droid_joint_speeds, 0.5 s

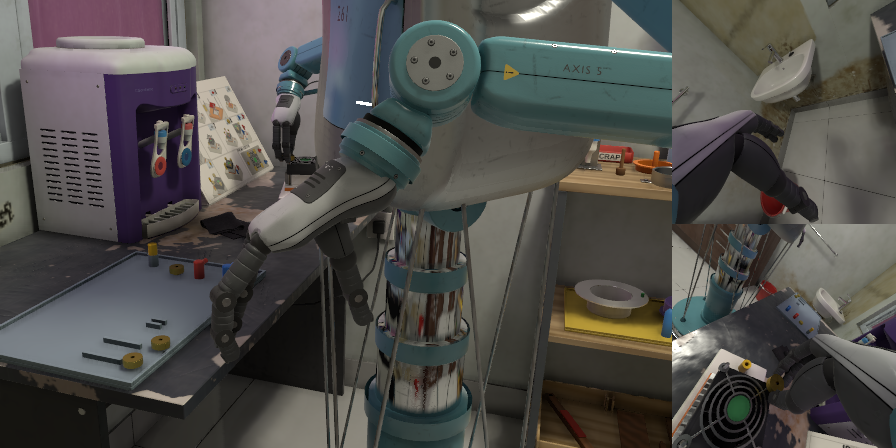R joints -48 37 62 58 98 -93 -124, -15 -617 843, -1 0 -100, 69 73 -1, 16, tips 14 30 125, 24 62 125, 6 58 125. L joints -21 56 3 134 29 -64 38, 350 340 921, 0 0 -100, -100 0 0, 96, tips 15 12 123, 21 -106 124, 4 -106 125. Torso joints 380. Base. Camera 533 788 1163, -41 -86 -31, -90 43 2

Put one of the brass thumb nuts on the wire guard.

[-0.09, -0.76, 0.24, 0.89, -0.24, 1.09, 1.87, 0.99, 0.003, 0.001, -0.001, 0.000, 0.000, 0.000, 0.000, 0.000, 0.000, 0.00, 0.00, 0.00, 0.00, 0.00, 0.00, 0.00, 0.00, 0.000, 0.000, 0.000, 0.000, 0.000, 0.000, 0.000, 0.000, 0.000, -0.001, 0.000, 0.000, 0.000]
